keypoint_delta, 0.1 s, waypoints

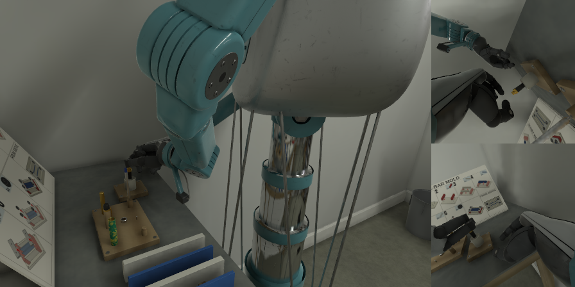R -187 329 693, -13 45 -88, -99 0 14, 12, tips 15 27 124, 15 66 125, 6 44 74. L -213 262 611, -99 16 1, -2 -5 -100, 7, tips 18 -31 106, 18 -63 108, 6 -43 74. Base. Camera 1157, 1 33 94, 100 -3 0

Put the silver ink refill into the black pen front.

R500499500496501501505501499t500500500i500501500m500500500 L498466502513542477507537486t500500500i500501500m500500500 B500500500
